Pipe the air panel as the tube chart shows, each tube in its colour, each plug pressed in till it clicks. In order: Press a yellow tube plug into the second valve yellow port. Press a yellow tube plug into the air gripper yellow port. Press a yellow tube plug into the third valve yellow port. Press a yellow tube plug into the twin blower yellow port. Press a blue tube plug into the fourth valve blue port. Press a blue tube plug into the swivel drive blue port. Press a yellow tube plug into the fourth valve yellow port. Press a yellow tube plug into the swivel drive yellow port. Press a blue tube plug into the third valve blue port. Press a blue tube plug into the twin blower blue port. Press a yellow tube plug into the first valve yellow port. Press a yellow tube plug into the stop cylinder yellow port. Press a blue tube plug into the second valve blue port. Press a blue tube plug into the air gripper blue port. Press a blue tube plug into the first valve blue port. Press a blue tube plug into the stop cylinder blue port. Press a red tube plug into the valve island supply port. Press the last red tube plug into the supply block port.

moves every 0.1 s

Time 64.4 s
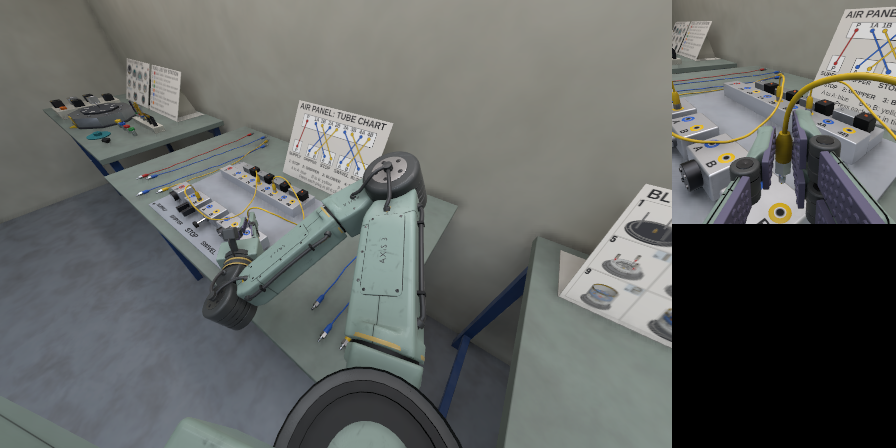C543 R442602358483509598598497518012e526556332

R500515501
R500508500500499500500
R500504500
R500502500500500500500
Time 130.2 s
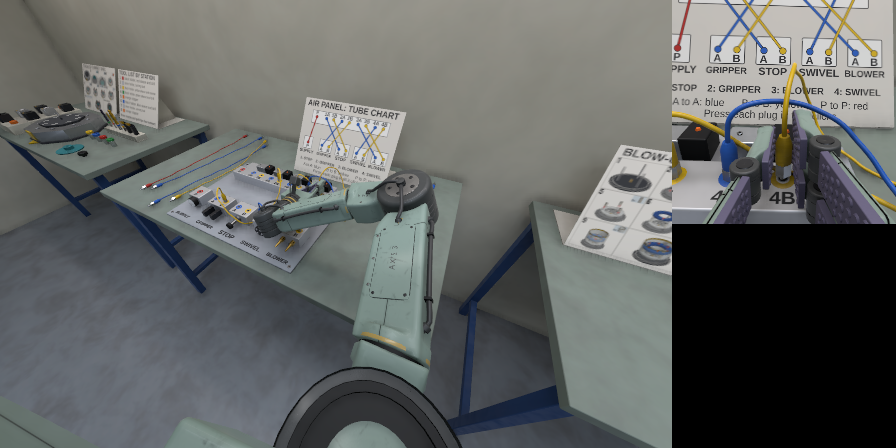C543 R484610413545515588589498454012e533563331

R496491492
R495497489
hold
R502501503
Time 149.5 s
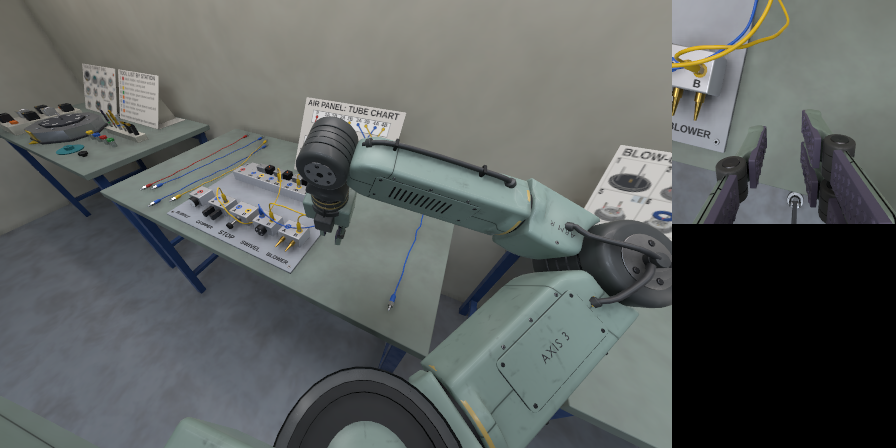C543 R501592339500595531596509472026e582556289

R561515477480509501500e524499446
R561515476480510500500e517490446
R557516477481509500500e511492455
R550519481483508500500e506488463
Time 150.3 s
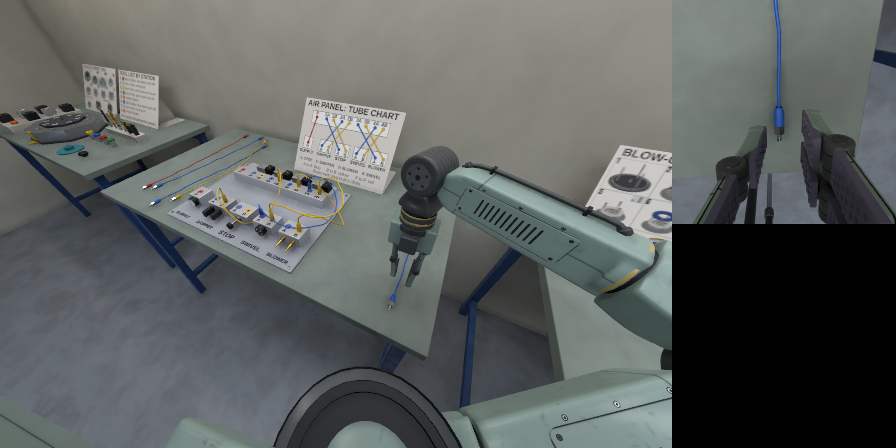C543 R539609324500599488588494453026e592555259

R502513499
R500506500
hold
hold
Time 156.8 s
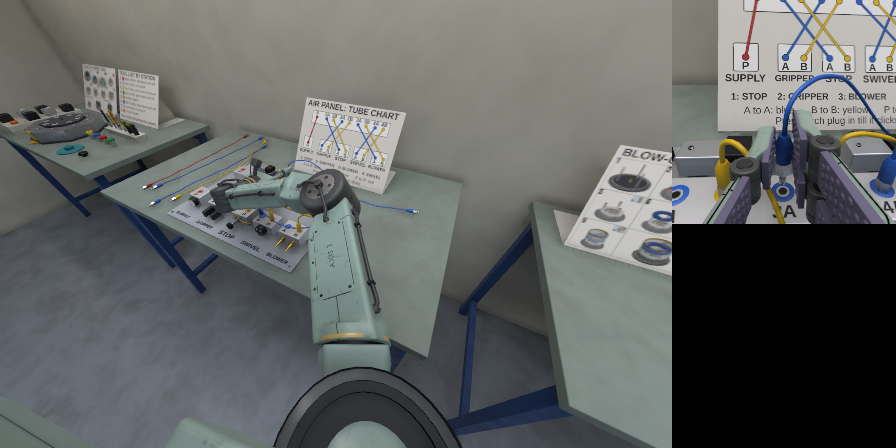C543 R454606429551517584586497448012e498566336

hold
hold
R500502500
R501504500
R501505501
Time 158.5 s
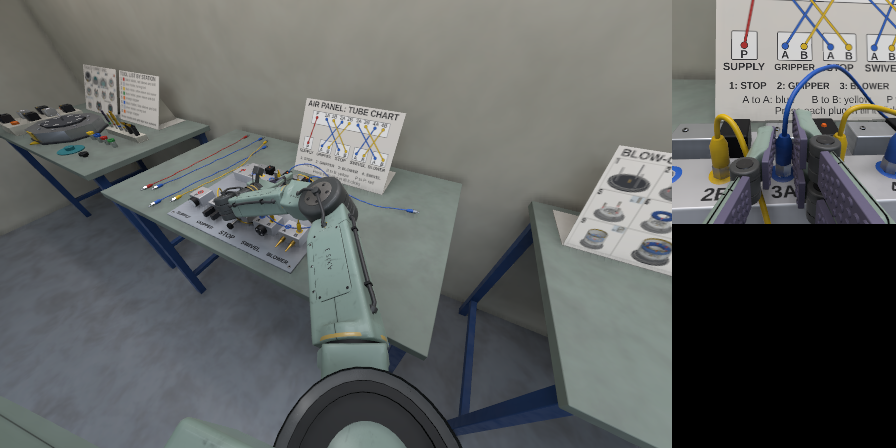C543 R454612429552516584585498448012e497570337

R500516501
R500502501499500500500
R500501501498500501500
R500501501498500501500
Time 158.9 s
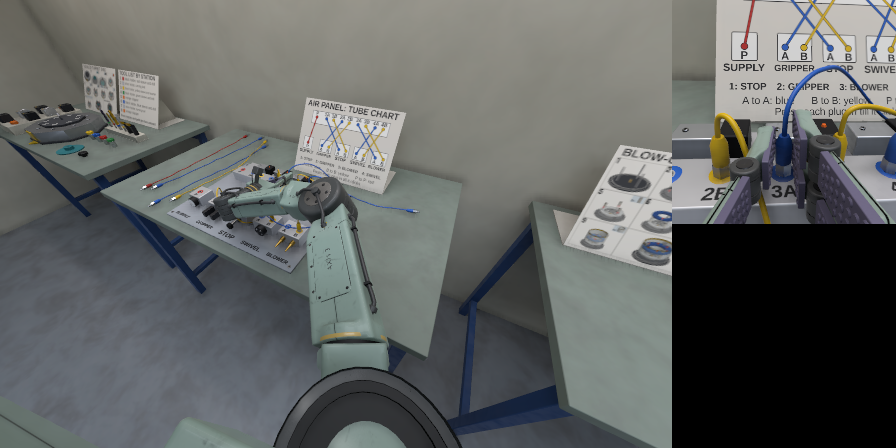C543 R454612428552515584585497448012e497570336

R500501501
hold
hold
R500498501498500501500
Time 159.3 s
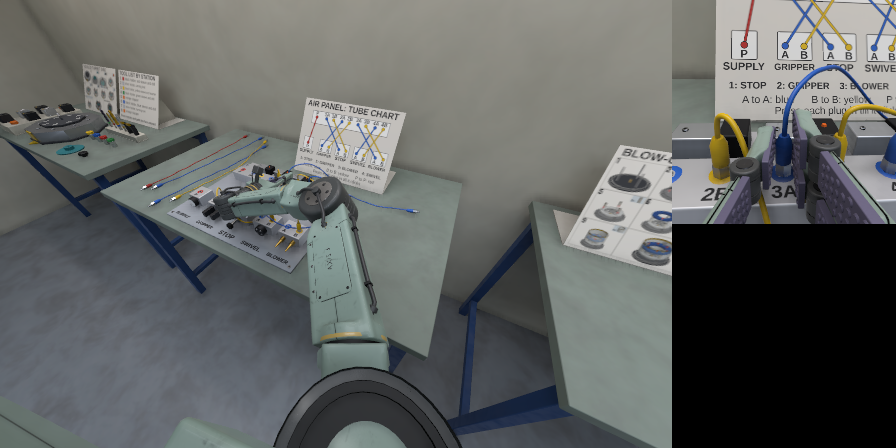C543 R454612429552516584585497448012e497570336

R500496501
R500495500
hold
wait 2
R500498500
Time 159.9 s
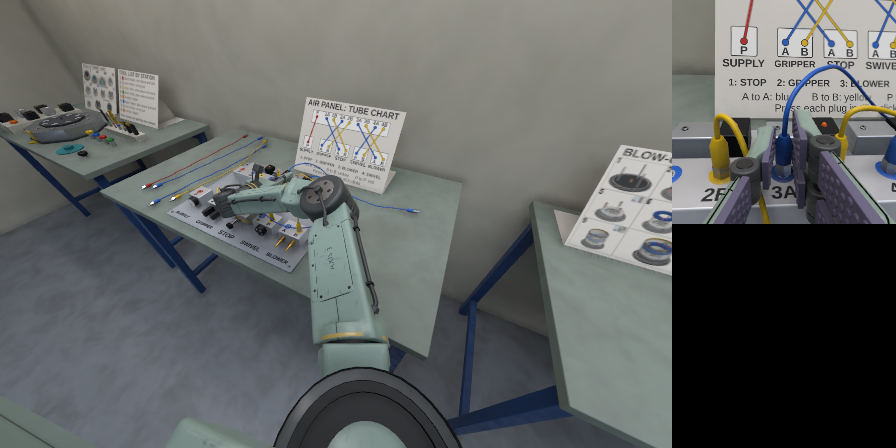C543 R454612428552519584585497448012e497569336

R500500500501500500514
R500500500501500500509
hold
hold
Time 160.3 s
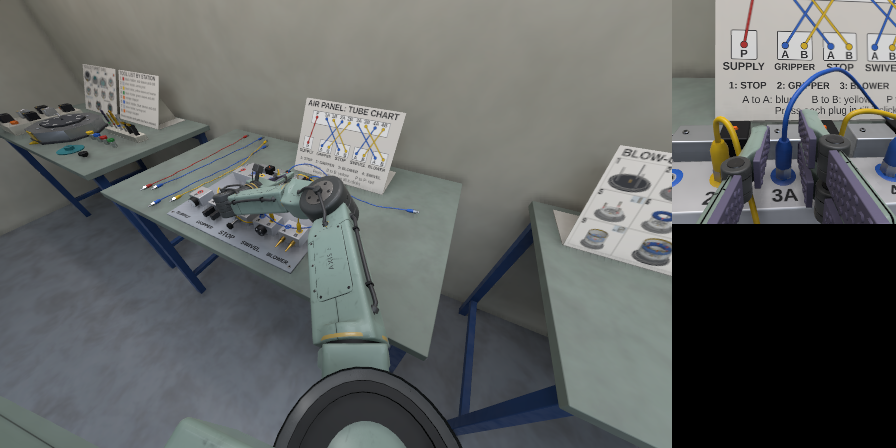C543 R454611429552518584585497448021e497570336

hold
R499500497
R497498495
R495494492498500501500
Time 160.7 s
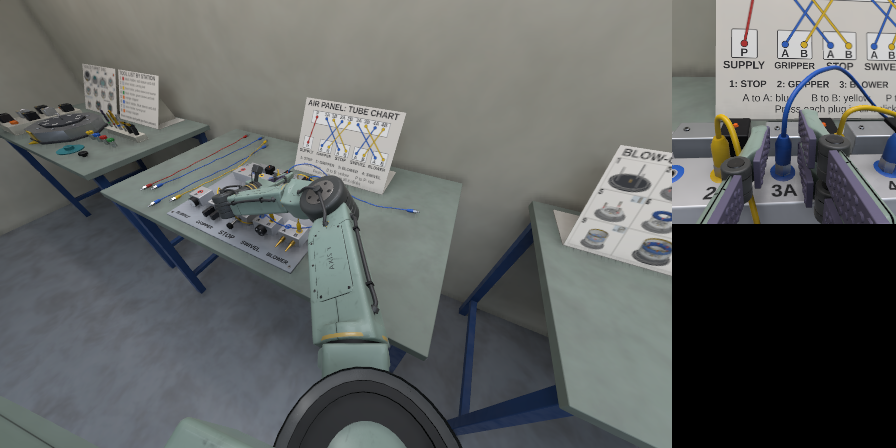C543 R454611428552518584585497448022e497569336

R493491488494500503500
R491485484489500507500
R488480481485501512505
R488473481485504519500
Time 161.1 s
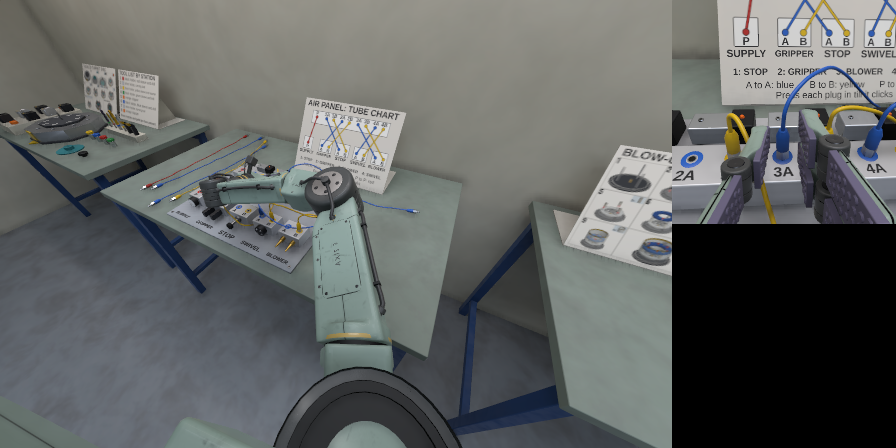C543 R450605421549535580585499448022e500564336

R490467482487509525500e506482497
R496463485494516532500e506484497
R503464488502523535500
R515472492508527535500
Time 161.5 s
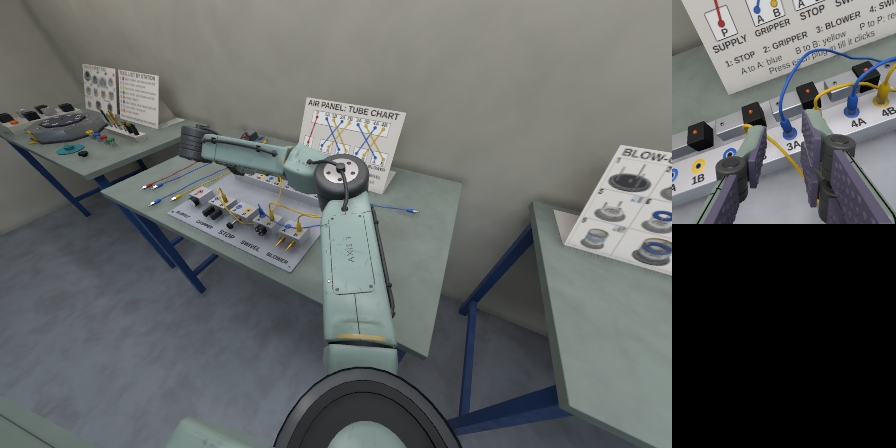C543 R448590414542562566566529431027e504558335

R526481494510531534500
R539491496510534534500e533507500
R548496498510536533500e541501496
R554499498511539533500e546493492
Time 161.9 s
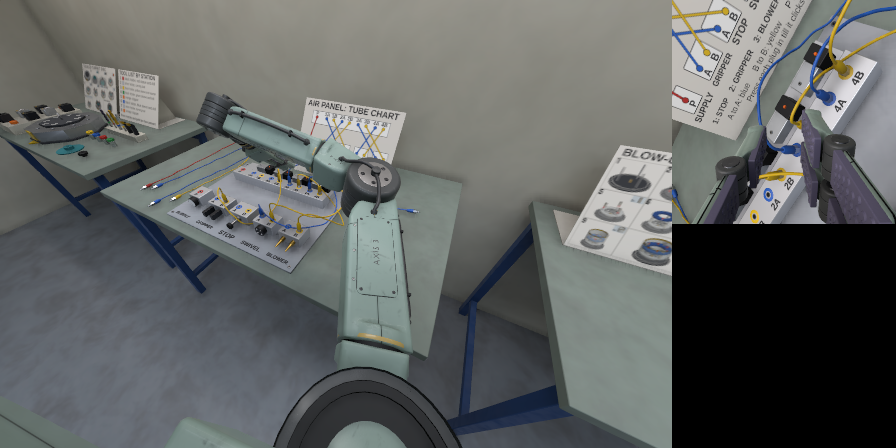C543 R463585412537573557504560420026e518559334

R554500497510540532500e545494490
R554501498508540531500e542496488
R556501498508542530500e540500488
R553501498507542527500e535498487
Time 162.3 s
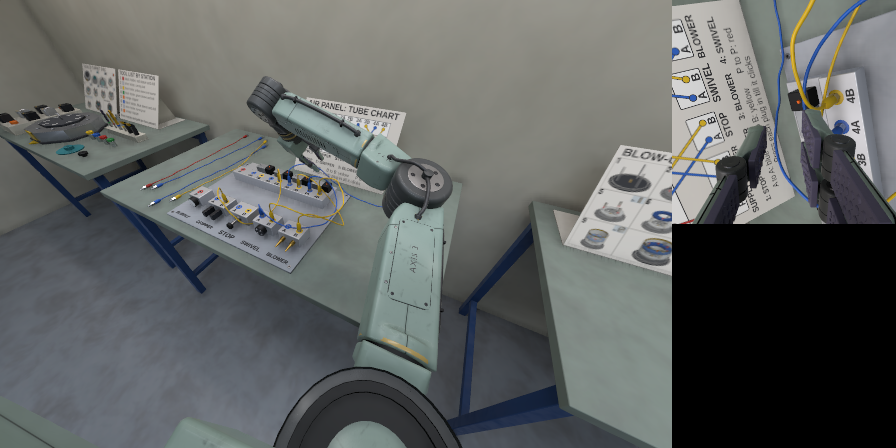C543 R487585411532583546434554448026e536557329

R550503498506541525500e530503488
R550504498505542524500e528503488
R552508497504544523500e527501486
R553510497504547522500e524507489
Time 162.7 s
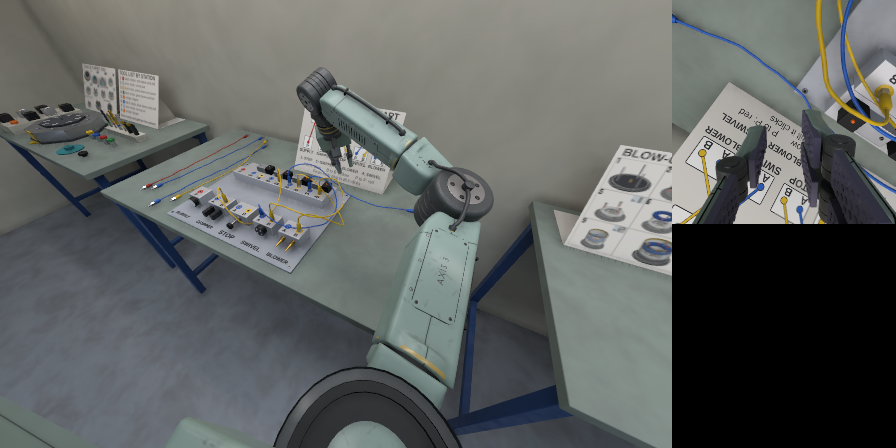C543 R509587410526590535403525507026e549558323

R551512497503547520500e521514490
R551514498502547518500e518515492
R549514498502546516500e515513493
R549514498501546515500e513503491
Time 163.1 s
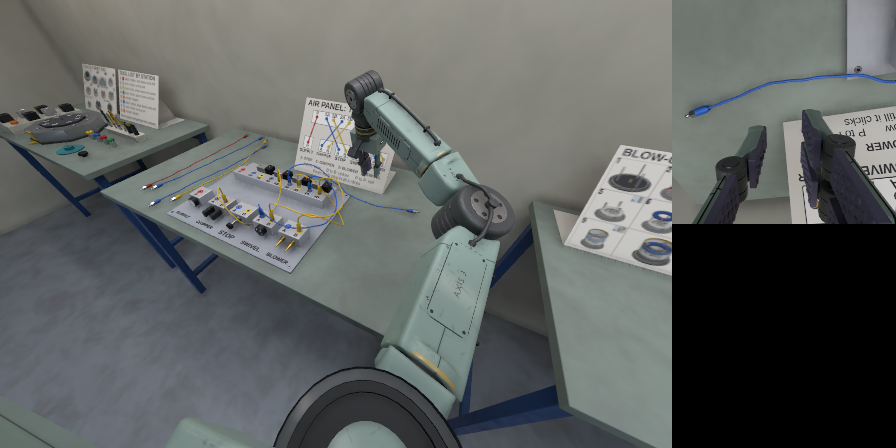C543 R531592409519596522427499569026e557564319

R551515498500549514500e511500492
R551514497499549512500e506503496
R550516497499549510500e503507500
R543520498499542508500e502509500
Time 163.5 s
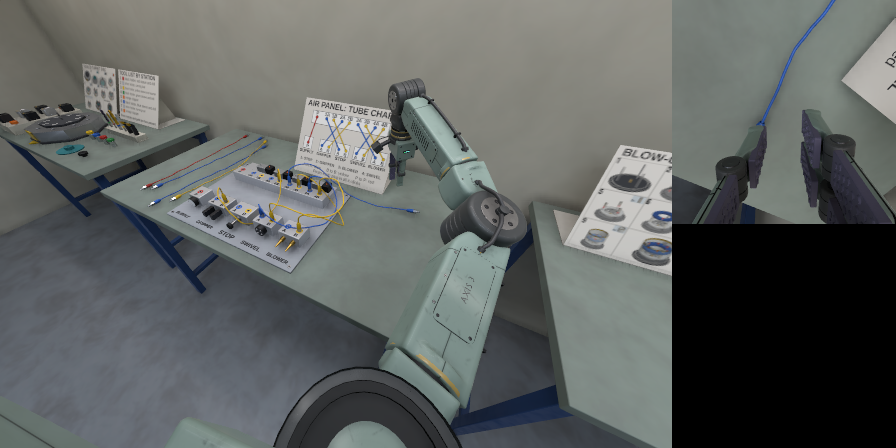C543 R553599408512599509494492599026e560565317

R532523499499532505500
R522525499499521503500
R512524500499512502500
R505518500
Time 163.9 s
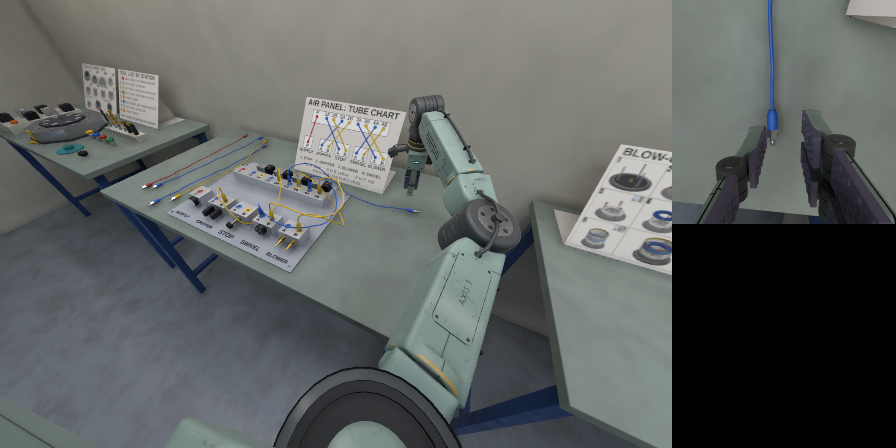C543 R563609408508600504529494596027e561570318

R501513500
R500506500
R500502500
hold
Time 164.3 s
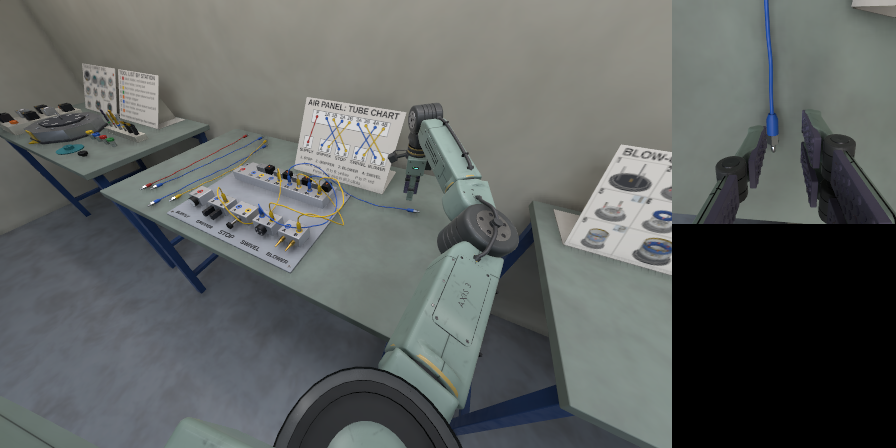C543 R563612408508600504529494595026e561572317

hold
R501507498
R502515495
R503524493500499500500
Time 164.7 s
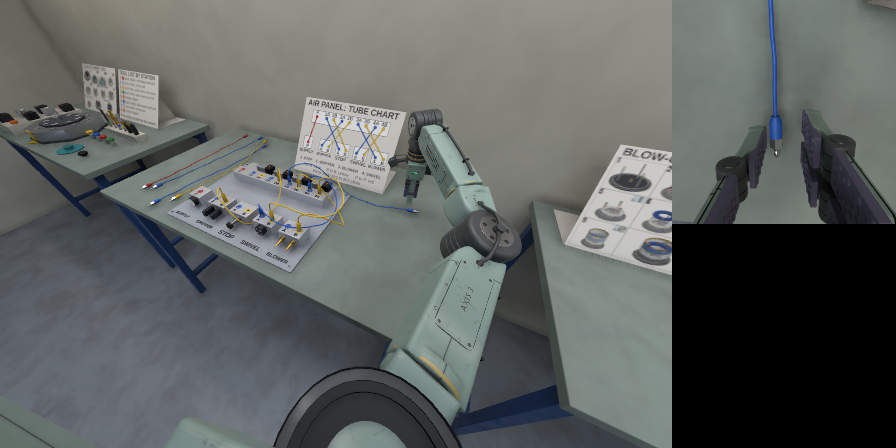C543 R564616406508600504529494595026e563574316

R502527494e509513492
R501527496
R500521499
R500513499499500500500
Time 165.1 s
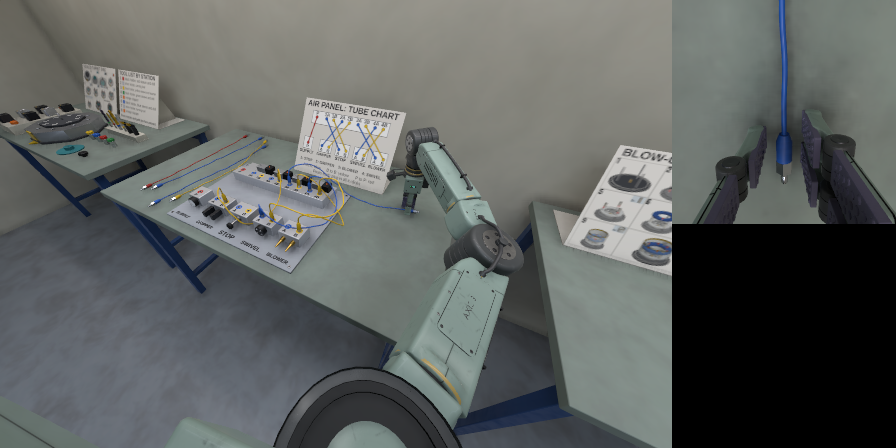C543 R564627405508600504528494596027e566580314

R501505500
hold
R500503500
R500503500500500500474
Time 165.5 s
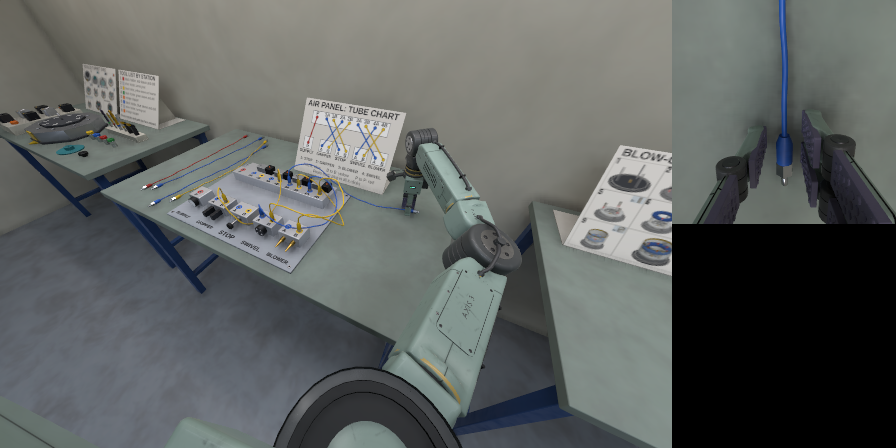C543 R564627405508600503528495596026e566581314

hold
hold
hold
hold
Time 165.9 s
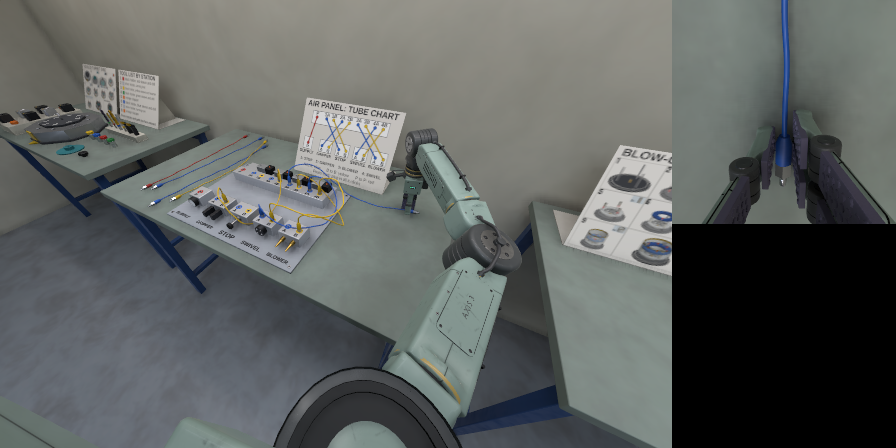C543 R564627405508600503528495596013e566581314

hold
hold
hold
hold
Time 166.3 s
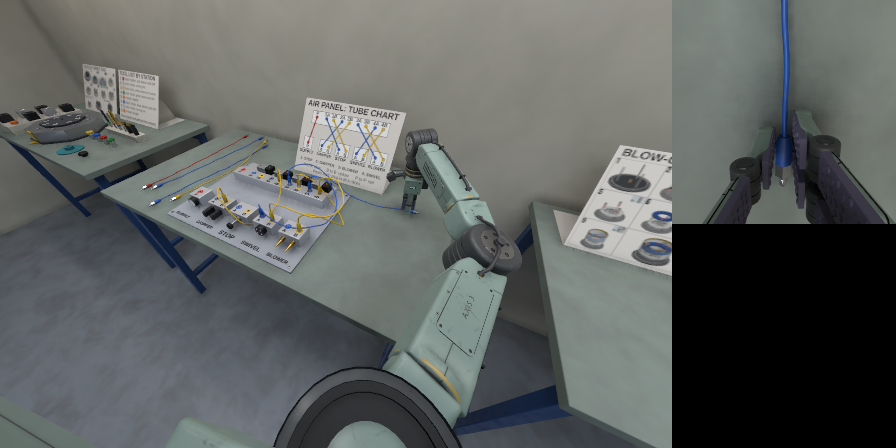C543 R564627405508600503528495596012e566581314

hold
R500496501
R499491500
R497483499501496499500
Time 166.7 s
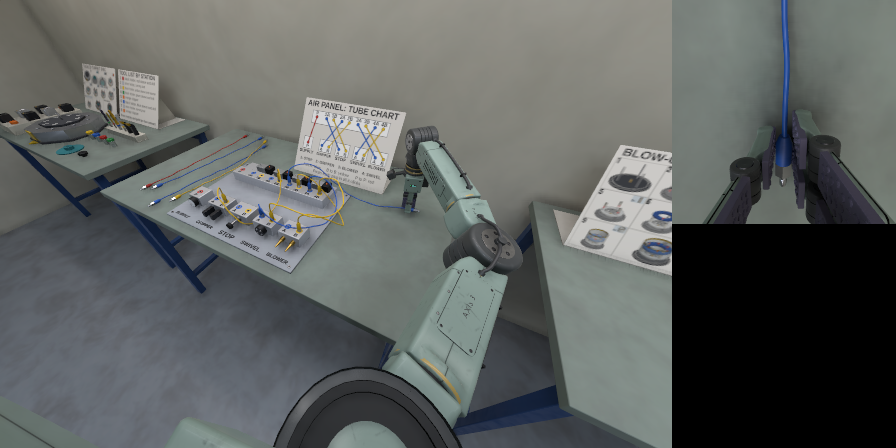C543 R564625405508600503528495596012e566580314

R495477498502490499500
R490470497504480498500
R485467495505470497500e514487486
R479465493507460495500e517487482
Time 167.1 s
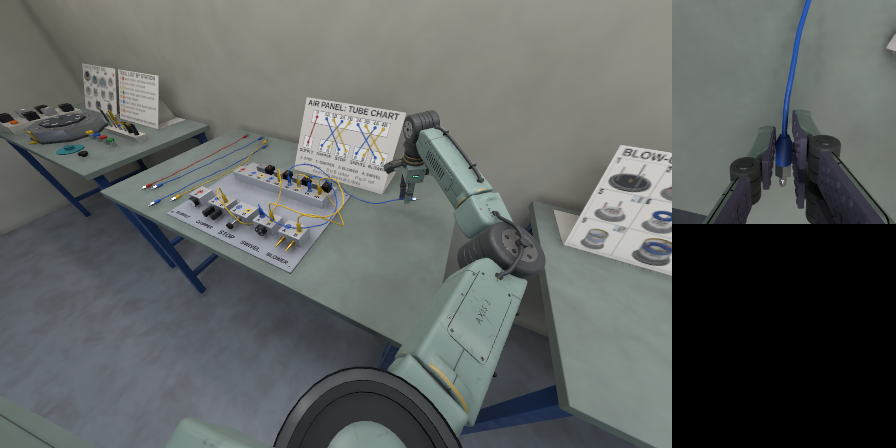C543 R559612403510599513492487599012e570576310

R476466492508455493500e518489480
R475469493509454491500e516491481
R476470493508456489500e513491483
R474468492509454486500e511490485
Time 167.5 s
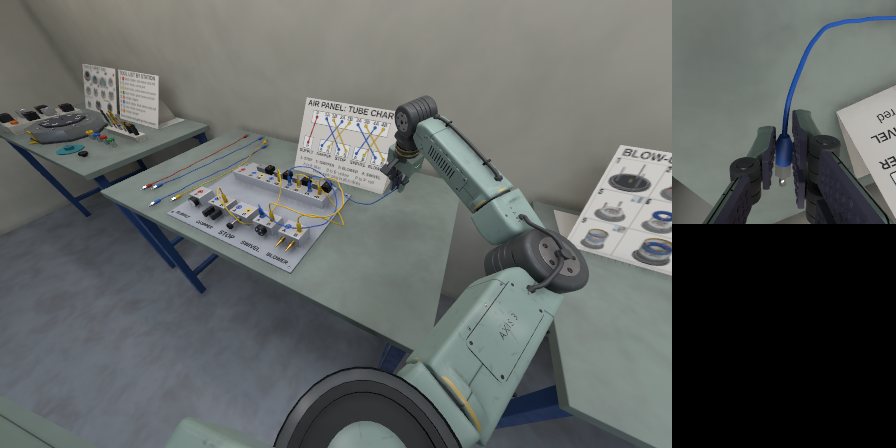C543 R548598400509594533431482570012e576571302

R474467492509453483500e510489485
R474467491510454480500e509486485
R473469491510456479500
R470474491510456475500
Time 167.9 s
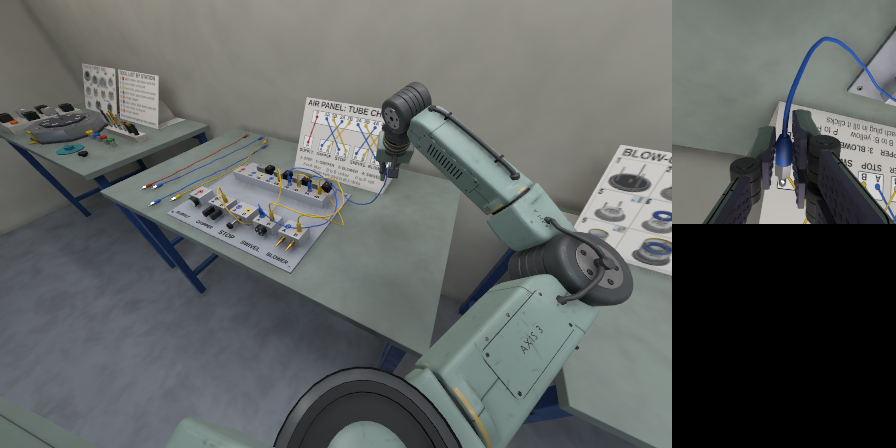C543 R537584396508585553400504508012e580566296

R469480490510458473500e505490490
R466488489510461473500e505490489
R465494488510463472500e504491491
R463500488510465469500e502490494
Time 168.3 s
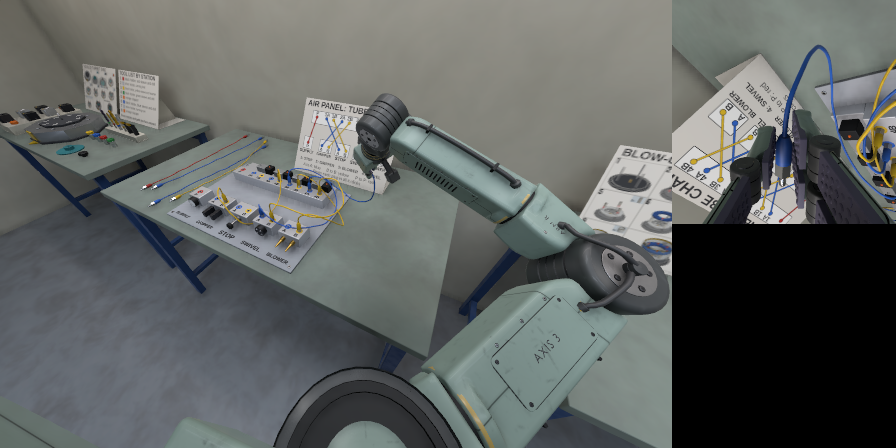C543 R522580391507572569421546459012e582562291

R461502487510465466500e500486496
R459501486511466463500e497481498
R460501486511468462500e494477500
R460502486511471462500e489473504
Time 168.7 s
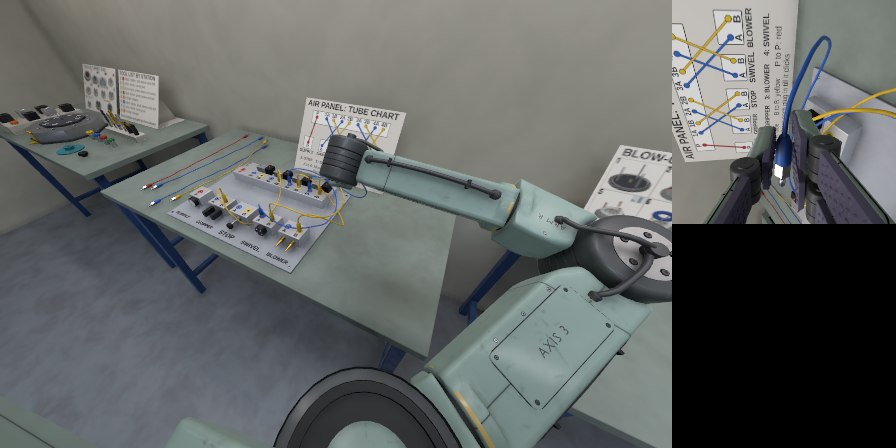C543 R505581385505556583484582445012e581554291

R462502487510474463500e486476508
R461502486511475460500e484488518
R461501487511477458500e482501527
R459502487513479455500e476505534
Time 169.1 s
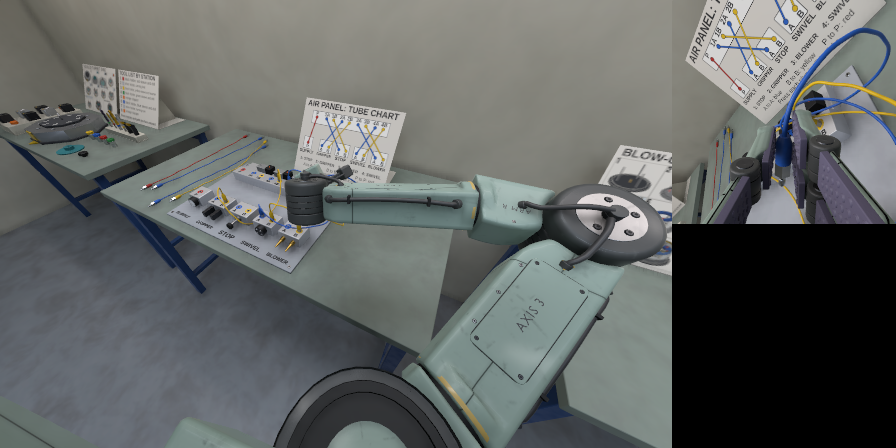C543 R488581379503539592552578465012e574548298

R459503487513482455500e471503536
R458503486513484454500e464501538
R461503486513487455500e460496535
R466508487512490459500e460497532
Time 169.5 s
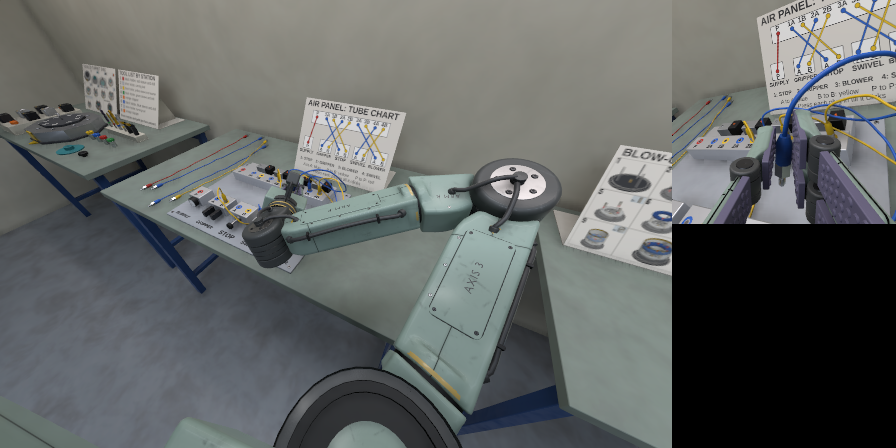C543 R471583373501518598595529494012e560548313

R473514490509493467500e463500526
R481523493506496477500e468502522
R486532495504497484500
R493536498502499492500
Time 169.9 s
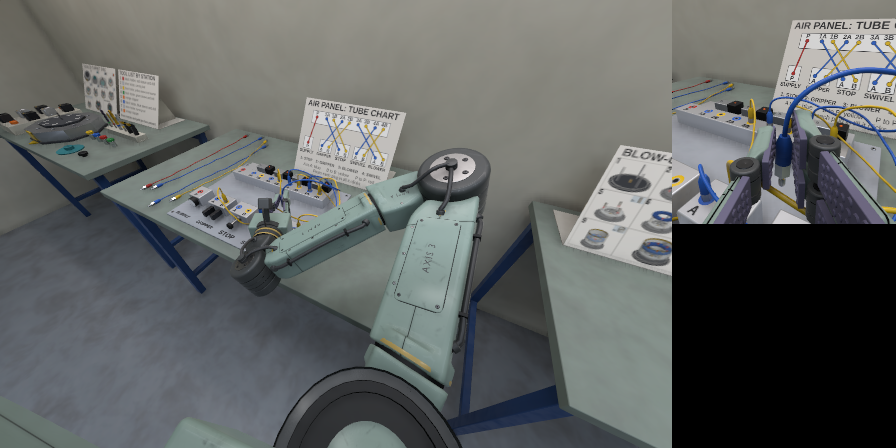C543 R463594370499509600600498501012e545549323

R498536500
R500528501
R500521501
R500513501
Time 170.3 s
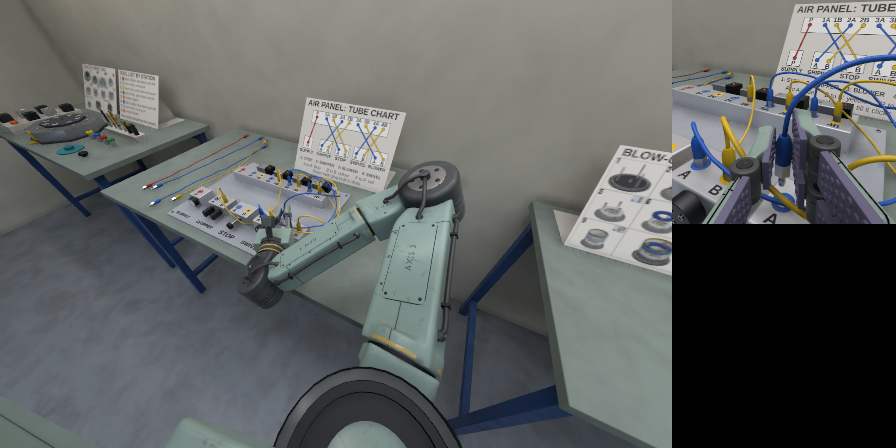C543 R463605371500509600600497501012e541557327

R501509501
hold
hold
hold
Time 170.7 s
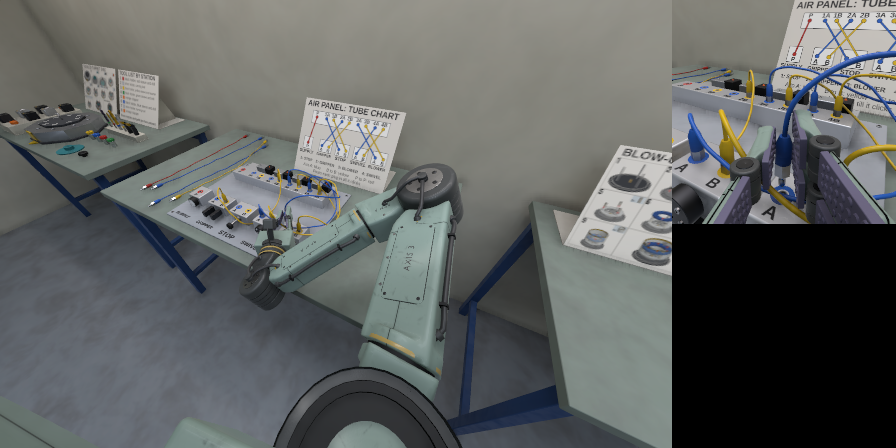C543 R463607371500509600600497501012e541558328

R498500495
R497500491
R497501490
R497502492
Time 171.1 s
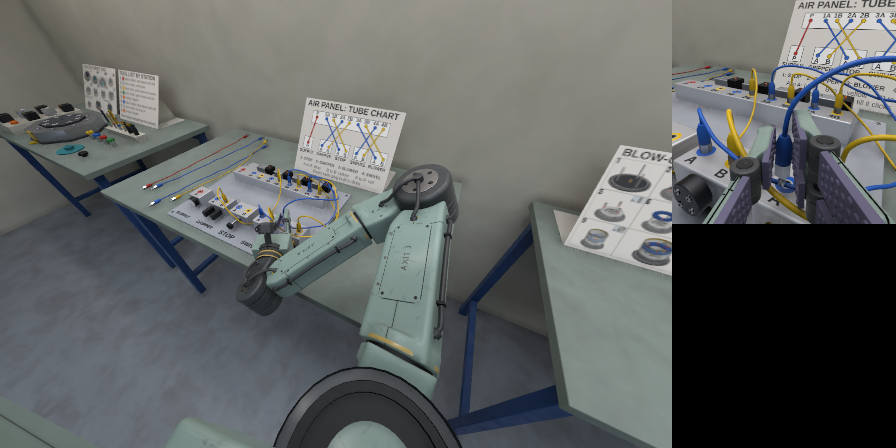C543 R462607368500509600600497501012e539559328

R498504498
R499505505
R499504512
R499501517
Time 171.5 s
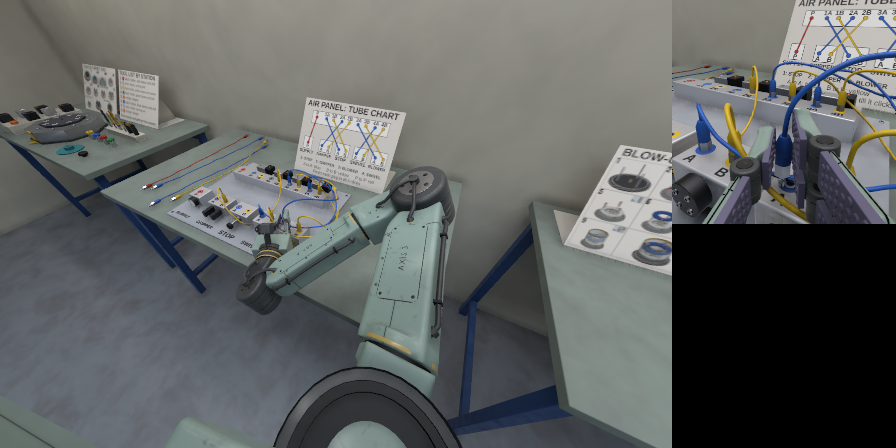C543 R461609371500509600600497500012e538560329

R499500520
R499500521
R499500521e500495499
R499500519
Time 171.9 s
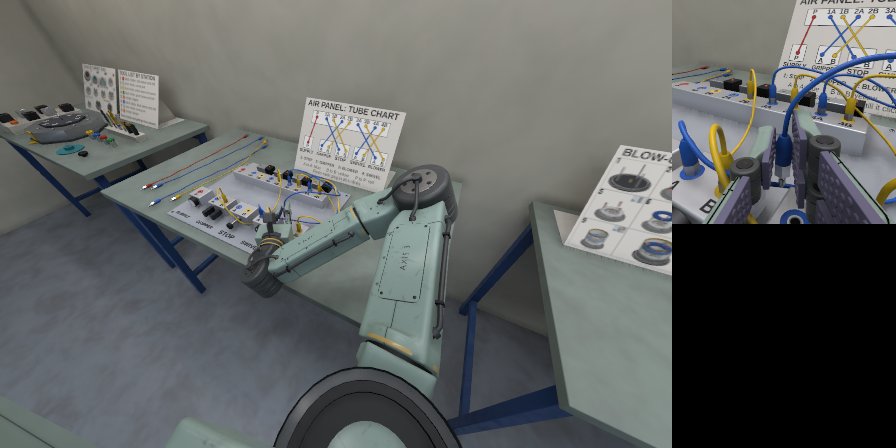C543 R461609380500509600600497500012e539559329

R499499514
R500498507
R502497494
R504497483
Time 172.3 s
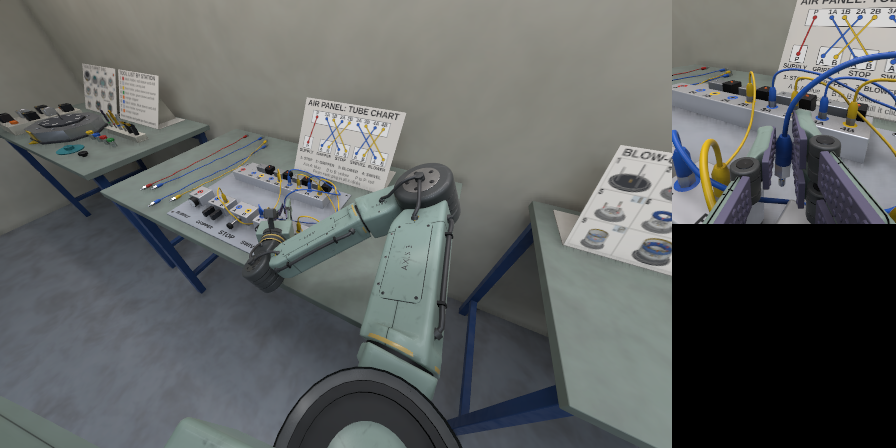C543 R461608380500509600600497501012e540558328

R504497479
R504497480
R503497483
R502498487
